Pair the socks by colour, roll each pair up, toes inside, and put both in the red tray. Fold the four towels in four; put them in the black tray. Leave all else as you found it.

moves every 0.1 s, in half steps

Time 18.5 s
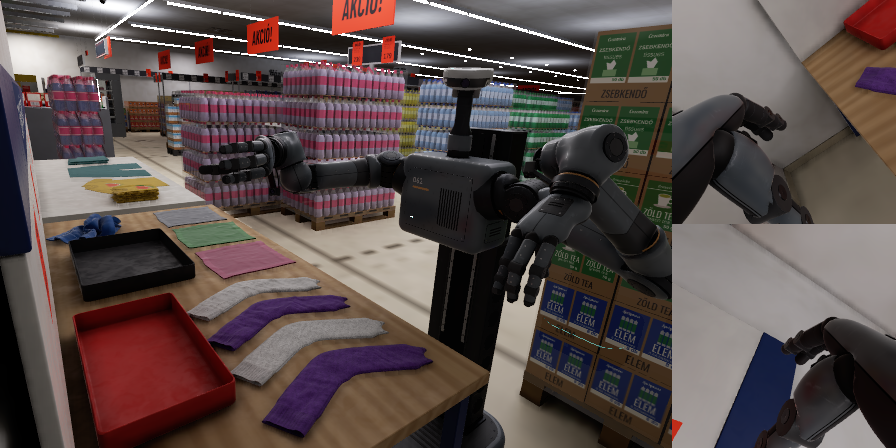C517 R447534421419517444554482418096t517487622i529606623m506607625r482607621e474557551 L574562390500600499578501562096t517513622i529394623m506393625r482393621e658572429

R460654553521540390500
R462644566519546396500
R467632573518548404500
R481616574517546416500
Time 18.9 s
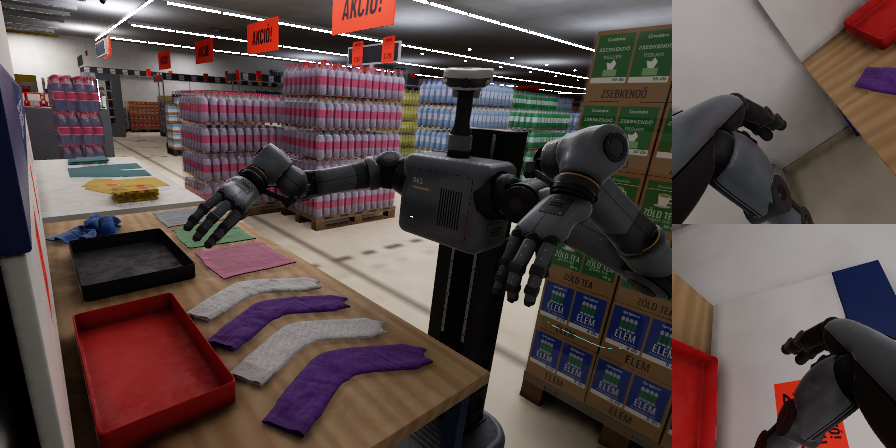C517 R440568435447580474503471404096t517487622i529606623m506607625r482607621e474564555 L574562390500600499578501562096t517513622i529394623m506393625r482393621e658572429

R494598568517542428500
R504578560517536438500
R510562551514530450500
R510546539512524462500
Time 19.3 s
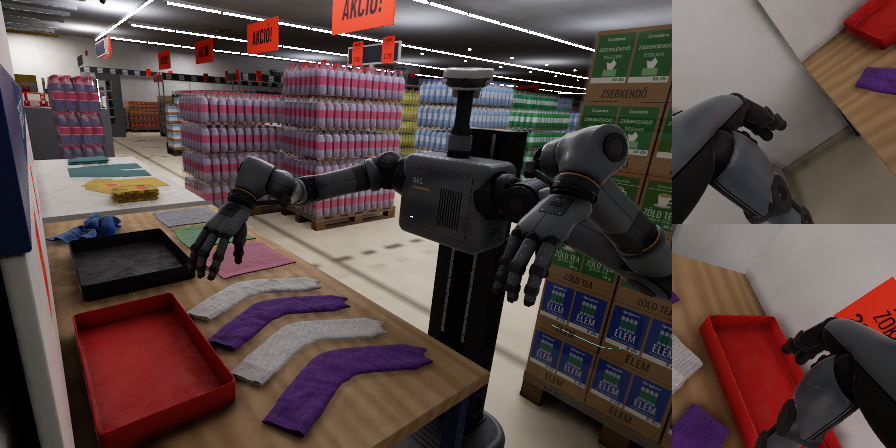C517 R441588449487599494466490407096t517487622i529606623m506607625r482607621e474569559 L574562390500600499578501562096t517513622i529394623m506393625r482393621e658572429

R508530528510516473500
R507518518507510485500
R503508507503504495500
hold
